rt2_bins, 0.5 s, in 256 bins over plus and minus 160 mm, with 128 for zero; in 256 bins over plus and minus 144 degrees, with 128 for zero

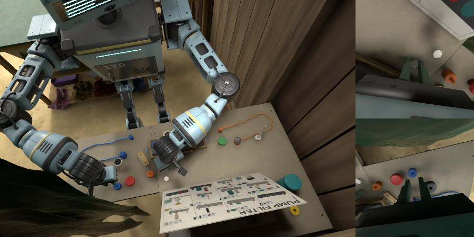R 573 -134 87, 1 0 -100, 2 -100 0, 21. L 534 116 17, 1 1 -100, 32 -95 -1, 19. Base. Camera 786 148 889, -48 4 -87, 18 98 -6

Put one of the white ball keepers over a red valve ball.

0 128 128 128 128 128 128 205 116 145 154 128 128 127 230 128 128 128
